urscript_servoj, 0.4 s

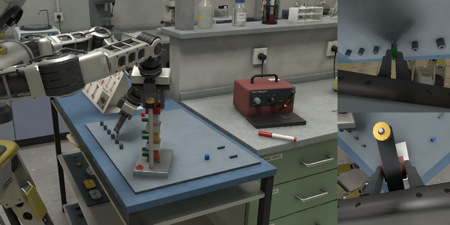R joints 101 10 -92 71 -70 74 -28, 503 63 222, 2 38 -92, 100 -5 0, 44. L joints 97 50 -118 98 -68 89 42, 345 264 55, -50 1 -87, 0 -100 -1, 10. Torso joints 432. Base. Camera 627 -1059 607, -6 94 -34, 100 7 0
servoj([1.7622, 0.1821, -1.5980, 1.2329, -1.2156, 1.2914, -0.4804]) # right
rq_move(154) # right
servoj([1.6878, 0.8807, -2.0617, 1.7152, -1.1865, 1.5472, 0.7285]) # left
rq_move(232) # left
set_torso([0.432])
set_base([0.000, 0.000, 0.0000])

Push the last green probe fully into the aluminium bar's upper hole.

servoj([1.7551, 0.1776, -1.6044, 1.2291, -1.2179, 1.2921, -0.4823]) # right
rq_move(174) # right
servoj([1.7000, 0.8837, -2.0559, 1.7191, -1.1787, 1.5611, 0.7320]) # left
rq_move(241) # left
set_base([0.000, 0.000, -0.0002])
